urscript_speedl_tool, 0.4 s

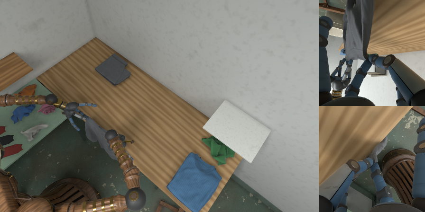R -199 1545 520, 8 99 9, -71 12 -70, 0, tips 0 -9 181, 129 0 171, 1 7 182, -115 0 177. L -479 1547 753, 76 63 -17, -33 60 73, 0, tips 0 3 178, 116 0 177, -1 -15 176, -116 0 177. Base. Camera 2520, 5 87 49, 100 -6 0

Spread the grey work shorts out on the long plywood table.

speedl(in_tool([-0.001, -0.024, 0.024, -0.01, 0.01, 0.02]), a=5) # right
rq_move(255) # right
set_thumb([0.000, 0.000, 0.000]) # right
set_index([0.000, 0.000, 0.000]) # right
set_middle([0.000, 0.000, 0.000]) # right
set_ring([0.000, 0.000, 0.000]) # right
speedl(in_tool([-0.013, 0.020, 0.022, -0.02, 0.05, -0.05]), a=5) # left
rq_move(255) # left
set_thumb([0.000, 0.000, 0.000]) # left
set_index([0.000, 0.000, 0.000]) # left
set_middle([0.000, 0.000, 0.000]) # left
set_ring([0.000, 0.000, 0.000]) # left
set_base([0.000, 0.000, 0.000])
